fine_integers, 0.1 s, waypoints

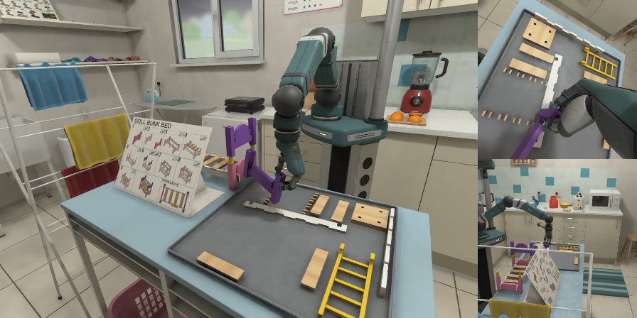R 506 356 131, 13 -59 -80, -18 78 -60, 19, tips 16 30 124, 22 63 125, 4 64 124. Base. Camera 850 930 462, -32 -87 -37, -93 36 -4
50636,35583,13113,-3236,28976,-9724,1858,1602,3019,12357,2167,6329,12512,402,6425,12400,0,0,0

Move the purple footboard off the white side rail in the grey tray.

44462,32972,13032,-5535,28221,-9599,375,1771,4112,12058,2079,5467,12256,409,6186,12304,3,1,-10
